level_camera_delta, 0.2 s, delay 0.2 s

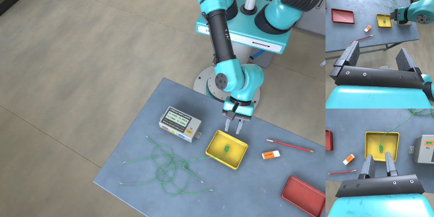R 181 809 343, -16 81 -56, -94 4 33, 28. L 488 651 443, -69 57 -45, -64 -17 75, 94. Camera 932, -7 88 47, 100 8 0

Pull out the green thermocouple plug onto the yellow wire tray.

R501485506500500500500 L500500500
